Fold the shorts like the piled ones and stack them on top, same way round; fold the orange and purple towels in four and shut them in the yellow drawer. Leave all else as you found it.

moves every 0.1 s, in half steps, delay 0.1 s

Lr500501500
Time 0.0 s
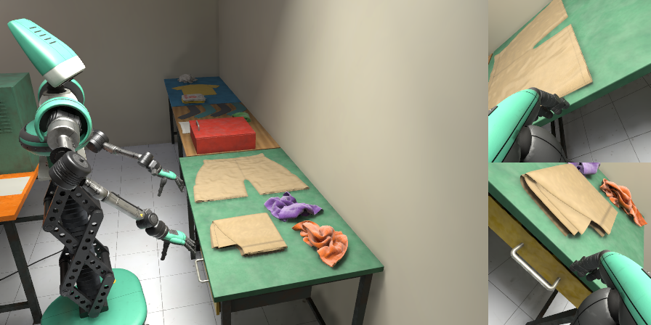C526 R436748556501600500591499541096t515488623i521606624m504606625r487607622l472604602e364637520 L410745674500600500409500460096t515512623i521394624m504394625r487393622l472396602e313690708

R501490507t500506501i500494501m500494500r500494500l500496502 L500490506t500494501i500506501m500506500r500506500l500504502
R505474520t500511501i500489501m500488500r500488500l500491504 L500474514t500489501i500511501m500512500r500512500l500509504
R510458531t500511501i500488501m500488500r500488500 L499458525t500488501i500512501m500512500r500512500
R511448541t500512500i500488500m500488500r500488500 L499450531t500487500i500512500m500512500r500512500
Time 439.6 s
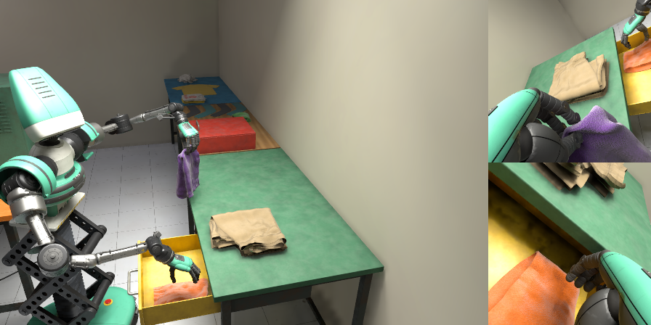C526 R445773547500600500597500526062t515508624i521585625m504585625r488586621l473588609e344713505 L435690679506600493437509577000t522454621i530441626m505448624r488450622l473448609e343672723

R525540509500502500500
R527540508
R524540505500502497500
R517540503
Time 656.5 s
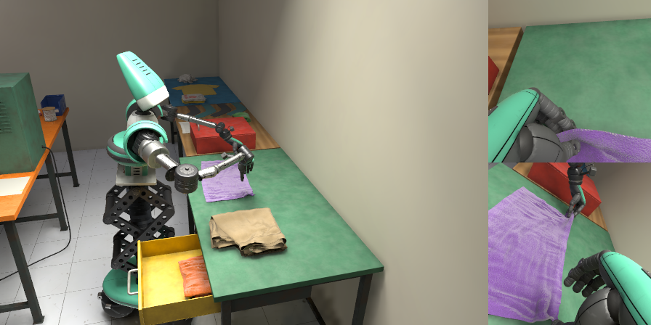C526 R501723679500599514503486599045t515516625i521577626m504577625r488577622l472579609e444681590 L497753797513587452418482446009t514464624i521442626m503438625r486435624l470435611e388687816

L507498504i500482499m501484500r502492498l502486498
L507496504t500508500i500490500r501493499l502493498
L507496504m500498500
L507498504r500496500
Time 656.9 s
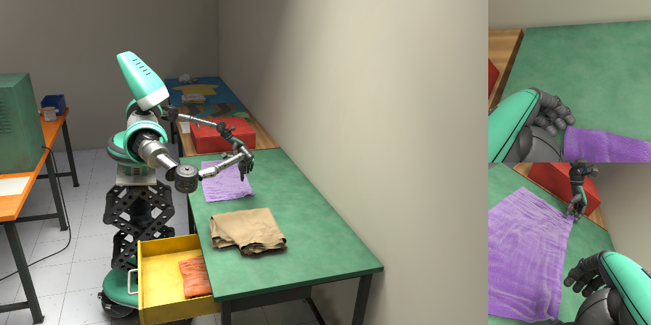C526 R501723679500599514503486599045t515516625i521577626m504577625r488577622l472579609e444681590 L499752798513587452418482446047t515485624i521423626m504422625r488423622l473421609e389687815

L507498504l500499500
L507498504t500499500
L507498504
L507498504
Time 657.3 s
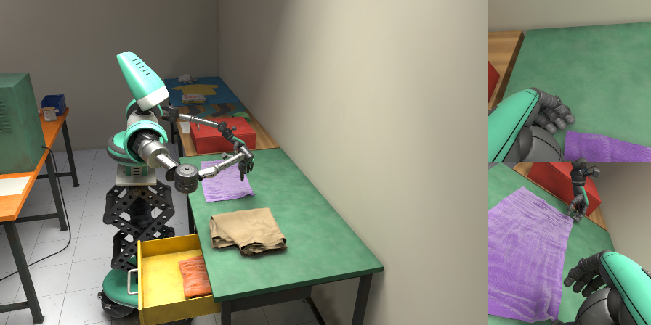C526 R501723679500599514503486599045t515516625i521577626m504577625r488577622l472579609e444681590 L500752799513587452418482446046t515484624i521423626m504423625r488422622l473420609e390688815

L507498504
L507498504
hold
L501500501
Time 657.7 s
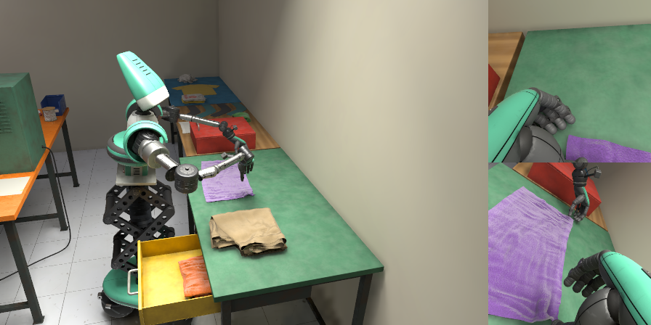C526 R501723680500599514503486599045t515516625i521577626m504577625r488577622l472579609e444681590 L502752800513587452418482446046t515484624i521423626m504423625r488422622l473420609e392688814

hold
hold
R501500501 L500476497506506500500
R503500503497500500500 L502452493513512502500
R506498503 L503436486516516502500
